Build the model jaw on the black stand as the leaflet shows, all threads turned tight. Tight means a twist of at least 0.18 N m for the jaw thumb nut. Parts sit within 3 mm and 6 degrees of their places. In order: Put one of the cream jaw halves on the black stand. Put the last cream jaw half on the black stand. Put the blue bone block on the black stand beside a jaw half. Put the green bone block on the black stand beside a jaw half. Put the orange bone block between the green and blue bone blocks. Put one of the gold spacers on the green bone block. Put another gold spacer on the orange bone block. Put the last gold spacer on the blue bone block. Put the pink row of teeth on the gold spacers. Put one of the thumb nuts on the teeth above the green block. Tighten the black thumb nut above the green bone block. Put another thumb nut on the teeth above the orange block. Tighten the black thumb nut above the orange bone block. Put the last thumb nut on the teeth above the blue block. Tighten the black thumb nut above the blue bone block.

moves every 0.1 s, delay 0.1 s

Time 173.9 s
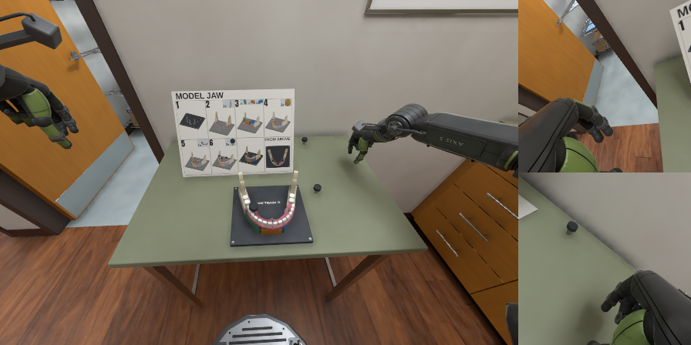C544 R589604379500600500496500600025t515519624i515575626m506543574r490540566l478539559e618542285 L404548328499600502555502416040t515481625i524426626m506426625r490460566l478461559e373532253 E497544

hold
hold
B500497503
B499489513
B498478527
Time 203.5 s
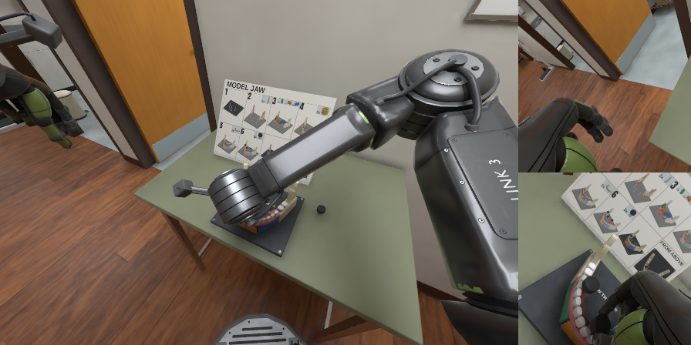C544 R495599317500600500526500597008t510531623i516564625m507544565r490541558l479540552e560523310 L404548328499600502555502416040t515481625i524426626m506426625r490460566l478461559e374532253 E497544

R503499499500539500500t514541479m500501499
R503498498500537500500t518541478i507460477m500501499r500501499l500501499
R503498498500528500500e485511502
R503498498500519500500e492515504
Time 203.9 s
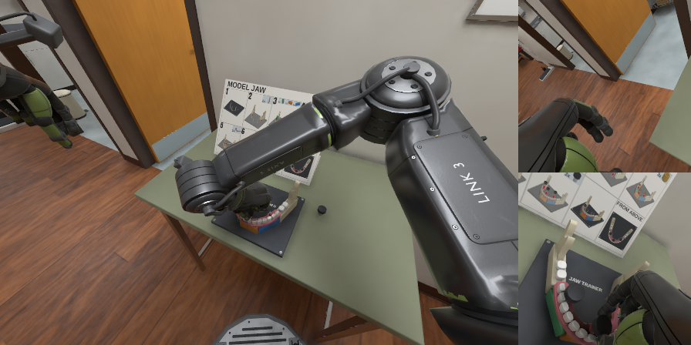C544 R496599317500600500569500573007t505532622i518563624m507545563r490541557l478541551e548525310 L405548328499600502555502416040t515481625i524426626m506426625r490460566l478461559e374532253 E497544

R503498498499514500500e496517505
R502498497499513500500t521541478i507461478r500501499e496518505
R501499498501497500500e499497499
Rt522542477i507462478e500487496
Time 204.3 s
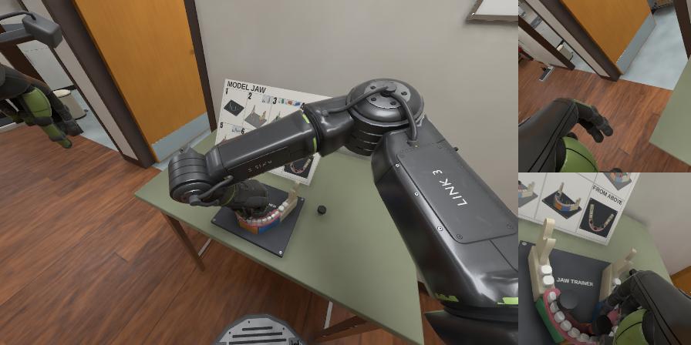C545 R496600317500600500584500554007t506532622i517563624m507545563r490542556l478542551e546532312 L405548327499600502555502416040t515481625i524426626m506426625r490460566l478461559e374532253 E497544

hold
R501499499499500500500
hold
R501499499500504500500e499506502
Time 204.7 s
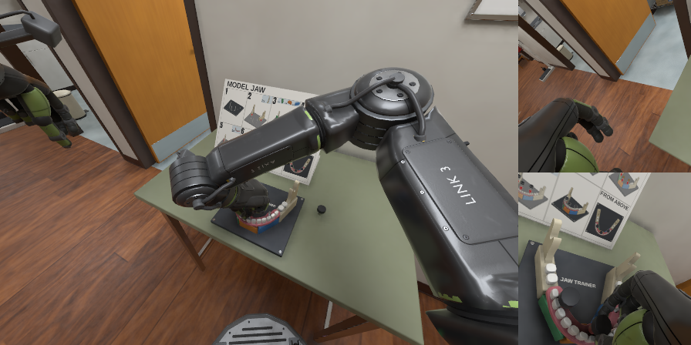C544 R496599317500600501579499561008t508531623i517563624m507545563r490543556l478542551e546528311 L405547328499600502555502416040t515481625i524426626m506426625r490460566l478461559e374532253 E497544

R501499499500514500500t522543476i508462479e497517505
R501499499500519500500t516530488i504473488
R501499499500513500500t504507498i500493498
Rt500498500i500502500
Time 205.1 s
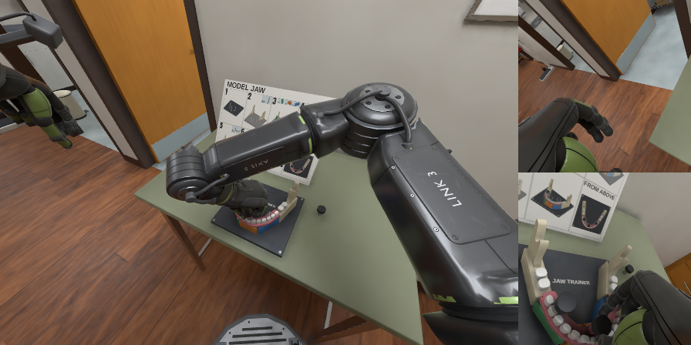C544 R496600317500600501588499548008t508531623i517563624m507545563r490543556l478542551e545533312 L405548328499600502555502416040t515481625i524426626m506426625r490460566l478461559e374532253 E497544

R501499498500502500500t501496500i500504500
Rt503493500i500506500m500500501r500500501l500500501
Rt506492501i499507501m500499505r500499504l500498504
Rt506495501i499506501m500498507r500497505l500499503
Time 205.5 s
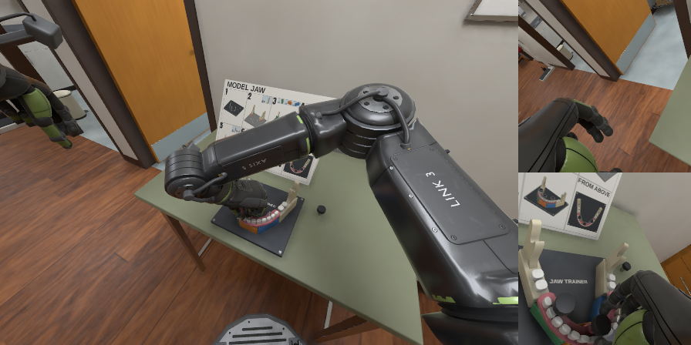C544 R496599317501600501590499543016t508525623i517568625m507545563r490543556l478542551e544534312 L405548328499600502555502416040t515481625i524426626m506426625r490460566l478461559e374532253 E497544

Rt505499501i499501500m500498508r500498506l501498505
Rt503501501i499498500m500500506r500499503l500500503
Rm500501504r500500502l500500503
Ri500499500r500500502l500500502
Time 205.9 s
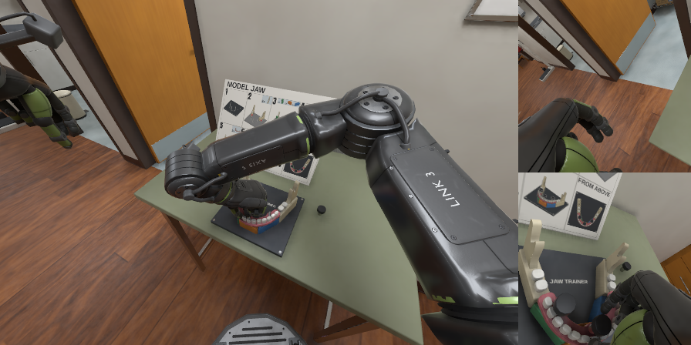C544 R496600317501600501590499543019t514523624i515571625m507543572r490540562l478540556e544534312 L405548328499600502555502416040t515481625i524426626m506426625r490460566l478461559e374532253 E497544

hold
Rr500500502l501500501
R502497499t501496500i500504500m499500501r500500502l501500501
R503490499500499501500r500500502
R509483500500497501500m500500501
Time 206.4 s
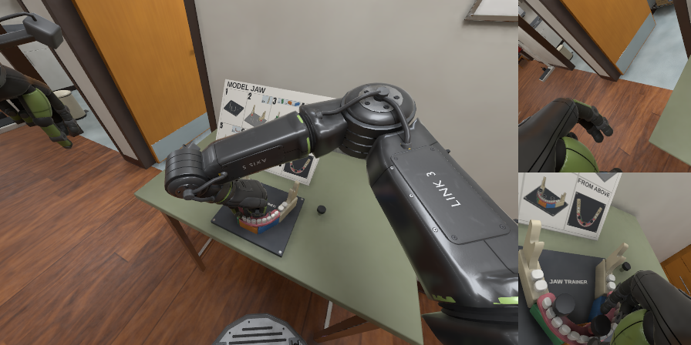C544 R496599317501600501590499543020t515522624i515571625m507544574r490540564l479540558e545533312 L405548328499600502555502416040t515481625i524426626m506426625r490460566l478461559e374532253 E497544

R523483500500493500500t500499500l500499501e523478496
R538488501500489500500e536465490
R552495502500484500500e548460484
R560500502500481499500e560473484
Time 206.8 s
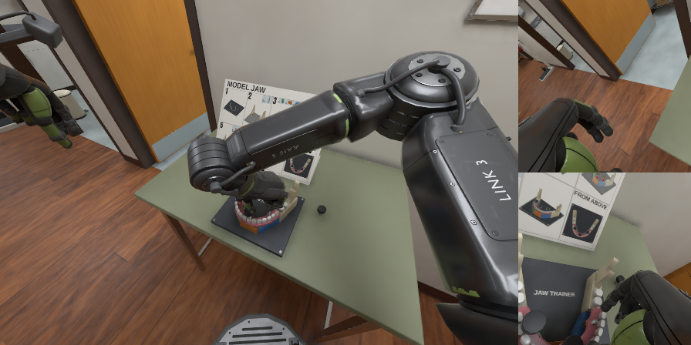C544 R507593318500600501584500555025t515519624i515574625m506544574r490540566l479539559e555524310 L405548328499600502555502416040t515481625i524426626m506426625r490460566l478461559e374532253 E497544

R563503504500480499500e569491484
R561504509500481500500e574503480
R559504515499481500500e577512473
R554505520500482499500e571521470
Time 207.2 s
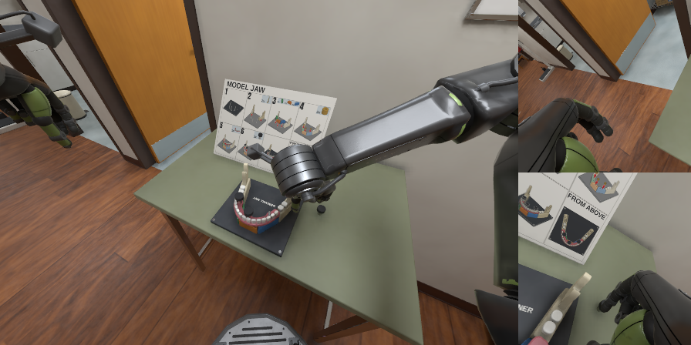C544 R533595321499600500564501577025t515519625i515574625m507544574r490540566l479539559e584518302 L404548328499600502555502416040t515481625i524426626m506426625r490460566l478461559e374532253 E497544

R544511520500485499500
R531517516500489499500
R516518509501494500500
R506515503501498500500
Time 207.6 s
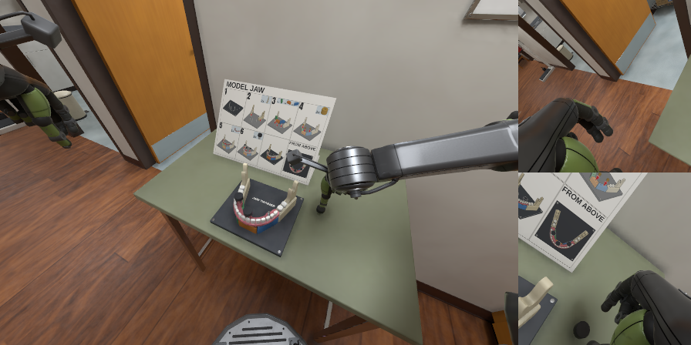C544 R550601329500600499547501588025t515519625i515574625m507544574r490540566l479539559e608527291 L404547328499600502555502416040t515481625i524426626m506426625r490460566l478461559e373532253 E497544

R501507500
hold
R500499499500500500500
hold
hold
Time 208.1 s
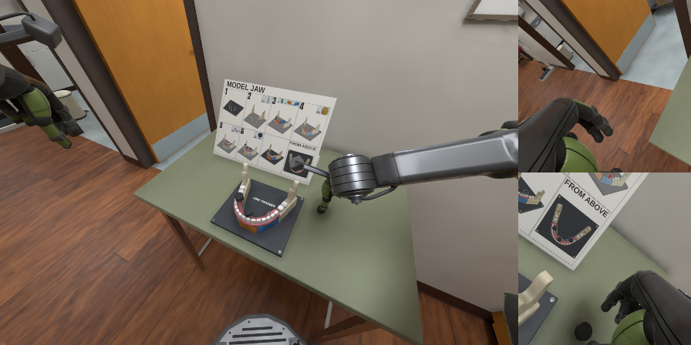C544 R550604329500600500546500589025t515519625i515574625m507544574r490540566l479539559e609529291 L404548328499600502555502416040t515481625i524426626m506426625r490460566l478461559e373532253 E497544

R500506499t500502500
R500513499t500507499i500495499m500500499r500500499l500500499
R500518499t500502500i500498500m499500500r500500501l501500500
R500520499t500505499i500496500m500500499r500500499
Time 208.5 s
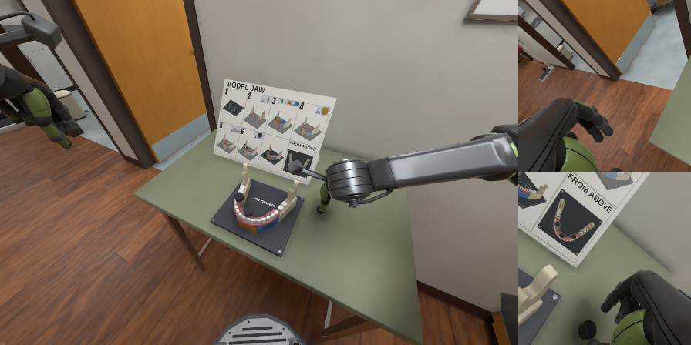C544 R550608329500600499546501589020t515523624i515572625m507544574r490540565l478539559e609531292 L404548328499600502555502416040t515481625i524426626m506426625r490460566l478461559e373532253 E497544

R500518499t500499500i500502500m500500501r500500501l500500501
R501513499t500498500i499500500
R501507499i500501500
hold
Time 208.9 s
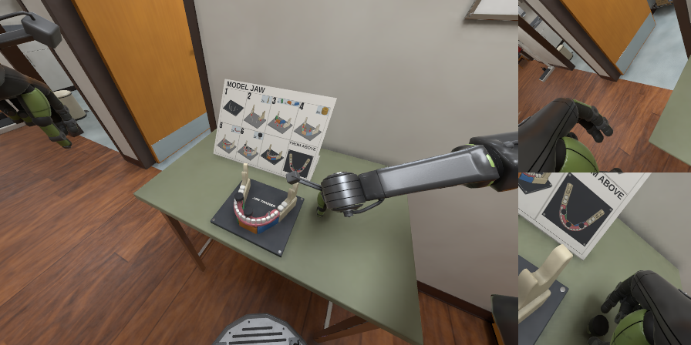C544 R550615329500600499546501589020t515523624i515572625m506544575r490540566l478539560e608535294 L404548328499600502555502416040t515481625i524426626m506426625r490460566l478461559e373532253 E497544

hold
Rt500504500i500496500
hold
Rt500504500
Rt500504500i500496500
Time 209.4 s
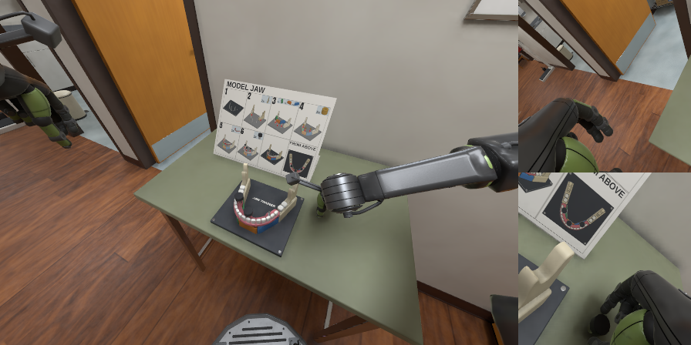C544 R550615329500600500546500589018t515524624i515570625m506544575r490540566l478539560e607536295 L404548328499600502555502416040t515481625i524426626m506426625r490460566l478461559e373532253 E497544

hold
Rt500503500i500496500
Rt500503500i500496500
Rt499500500i499500500
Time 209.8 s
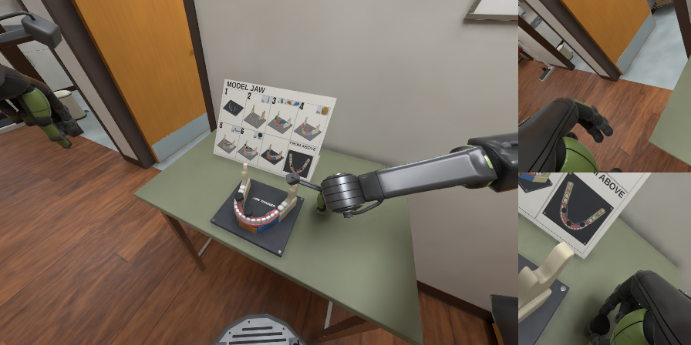C544 R550615329500600500546500589012t515528624i515566625m506544575r490540566l478539560e607536295 L404548328499600502555502416040t515481625i524426626m506426625r490460566l478461559e373532253 E497544

Rt500505499i500495499m500500498r500500499l501500499
Rt501511497i502490497m500500497r500500497l501500497
Rt501514496i502487496
Rm500500497r500500497
Rt501514496i501487496m500500497r500500497l501500497
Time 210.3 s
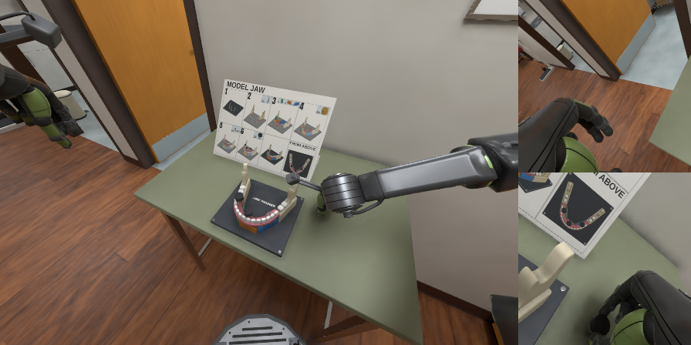C544 R550615329500600500546500589010t515529624i516565625m506544572r490540564l479539558e607536295 L404548328499600502555502416040t515481625i524426626m506426625r490460566l478461559e373532253 E497544

Rm500500497r500500497
Rm500500497r500500497
R501498499m500500497r500500497l500500498
R500490499
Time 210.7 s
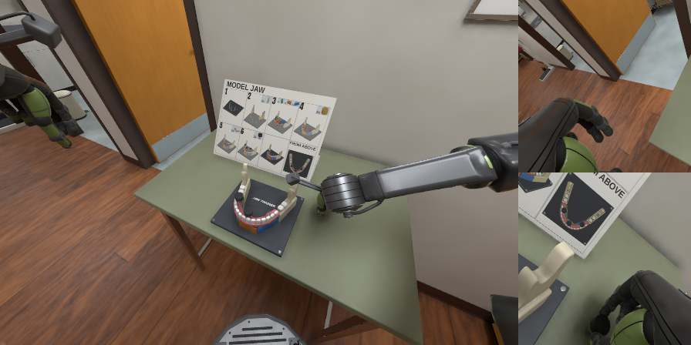C544 R550615329500600500546500589010t515529624i515564625m507544569r490540561l479539555e607536295 L404548328499600502555502416040t515481625i524426626m506426625r490460566l478461559e373532253 E497544

R498479498500499500500m500500497r500501497l500501498
R490468492500496500500e497479495
R478461485500491500500m500500497
R463463479500485499500r499501499l500501499
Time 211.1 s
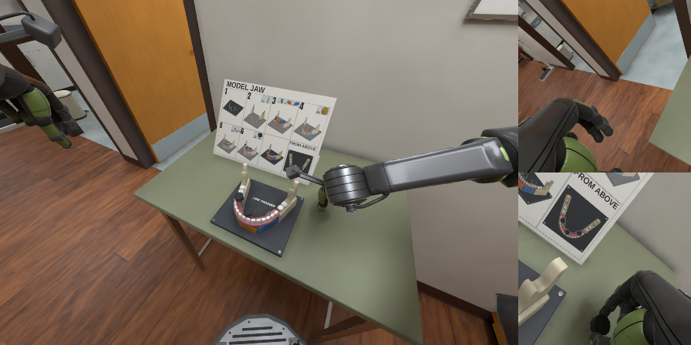C544 R548607328500600500544501590010t515529624i515564625m507544565r491540558l479540553e607531293 L404548328499600502555502416040t515481625i524426626m506426625r490460566l478461559e373532253 E497544

R450468476501481499500
R442471481501479500500m500501499r499501499
R441474489500479500500e460478513
R447485495500481500500r500501499l500501499e462485512
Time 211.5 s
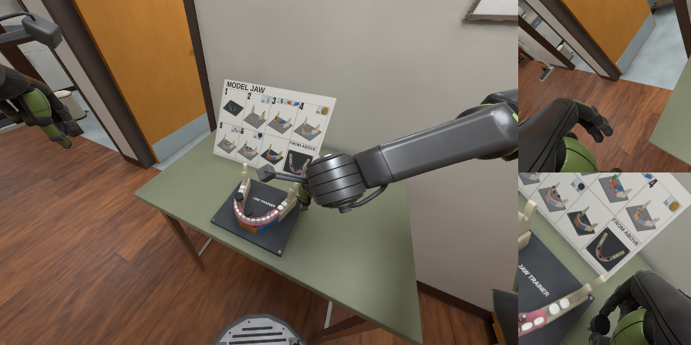C544 R531594320501600501523499597010t515529624i515564625m507544564r490541557l479541552e595520298 L404548328499600502555502416040t515481625i524426626m506426625r490460566l478461559e373532253 E497544

R456498497500484500500
R475509498500491500500
R492515499500497501500
R501510500
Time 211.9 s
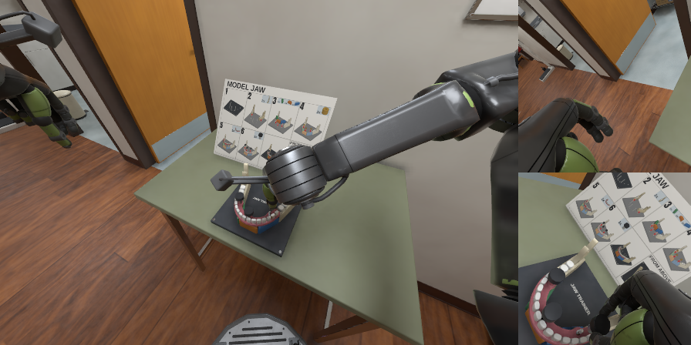C544 R510591318502600501497499600010t515529624i515564625m507545563r490542556l478542551e582517303 L404548328499600502555502416040t515481625i524426626m506426625r490460566l478461559e374532253 E497544

R502503499
hold
hold
hold
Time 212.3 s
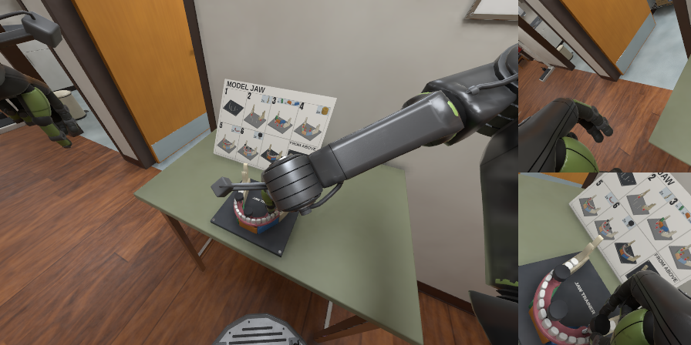C544 R509594318501600501497499600010t515529624i515564625m507545563r490542556l478542551e581519304 L404547328499600502555502416040t515481625i524426626m506426625r490460566l478461559e374532253 E497544

R501500499501500500500
R502501499502499499500
R502502499
R501503499
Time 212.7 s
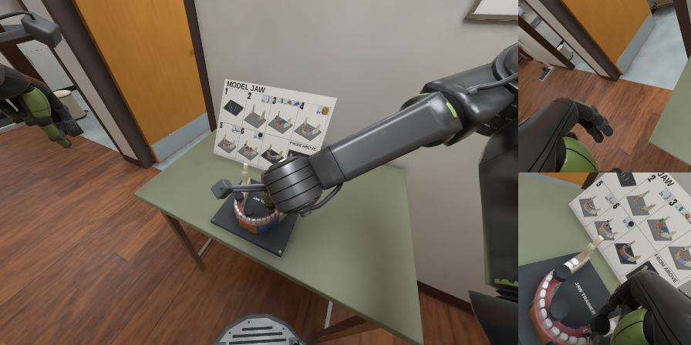C544 R509594318502600502496498600010t515529624i515564625m507545563r490542556l478542551e580519304 L404548328499600502555502416040t515481625i524426626m506426625r490460566l478461559e374532253 E497544

R501504499
R501504499
R501503499
R501503499
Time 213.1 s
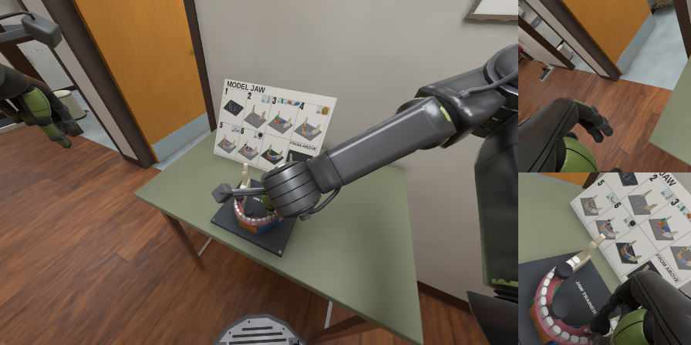C544 R509596319502600503496497600010t515529624i515564625m507545563r490542556l478542551e580520305 L404548328499600502555502416040t515481625i524426626m506426625r490460566l478461559e374532253 E497544

R501504499
R501504499
R501504499
R501503499
